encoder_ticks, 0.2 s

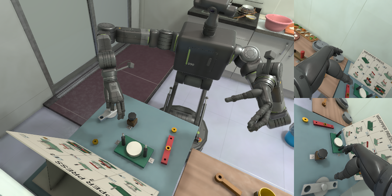R joints 113 69 -97 103 98 -57 -13, 532 -301 905, 7 -6 -100, 72 70 1, 85, tips 15 -3 125, 24 96 126, 7 97 125, -10 40 66, -21 39 59. L joints 63 35 -16 131 37 -89 102, 533 157 1095, 55 -73 -40, -82 -57 -9, 96, tips 15 12 123, 21 -106 124, 4 -106 125, -13 -107 122, -28 -104 102. Torso joints 177. Camera 998 -26 1515, -68 -20 -71, -34 94 6
3333,2838,949,3222,3165,1405,1900,85,15,-3,125,24,96,126,7,97,125,-10,40,66,-21,39,59,2761,2449,1866,3542,2465,1031,3204,96,15,12,123,21,-106,124,4,-106,125,-13,-107,122,-28,-104,102,177

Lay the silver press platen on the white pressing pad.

3294,2905,970,3202,3285,1374,1645,85,15,-3,125,24,96,126,7,98,125,-10,40,65,-21,39,59,2762,2449,1865,3542,2464,1031,3204,96,15,12,123,21,-106,124,4,-106,125,-13,-107,122,-28,-104,102,177
